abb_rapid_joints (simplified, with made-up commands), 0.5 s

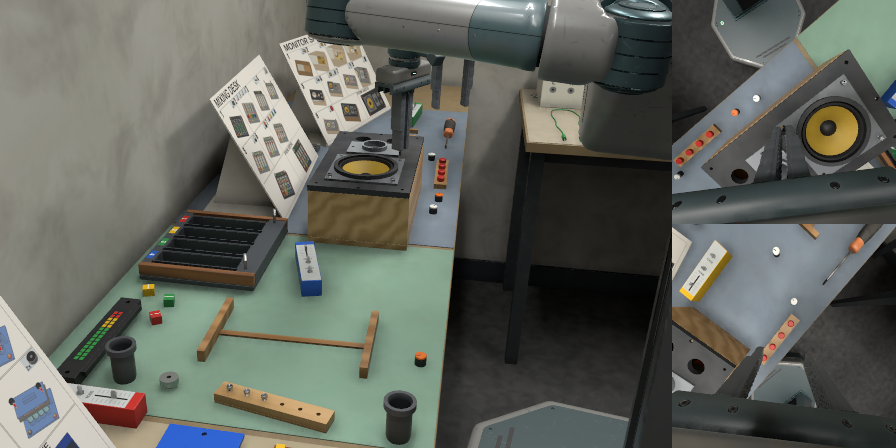R joints 111 72 -119 129 -90 79 106, 446 -383 963, 1 0 -100, -76 -65 0, 67. L joints 94 5 -100 104 91 -80 78, 486 -91 946, 0 0 -100, 35 94 0, 7. Torso joints 725. Base. Camera 97 1354 1451, 31 -85 -42, -94 -35 1
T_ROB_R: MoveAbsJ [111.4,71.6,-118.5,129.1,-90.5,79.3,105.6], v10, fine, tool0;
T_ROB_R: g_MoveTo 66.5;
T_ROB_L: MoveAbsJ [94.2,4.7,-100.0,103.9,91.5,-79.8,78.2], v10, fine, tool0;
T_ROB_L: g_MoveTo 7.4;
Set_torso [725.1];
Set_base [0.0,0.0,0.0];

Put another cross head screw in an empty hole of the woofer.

T_ROB_L: MoveAbsJ [93.4,4.7,-100.6,103.7,90.6,-79.4,78.1], v10, fine, tool0;
T_ROB_L: g_MoveTo 0.3;
Set_base [-0.1,0.1,0.0];
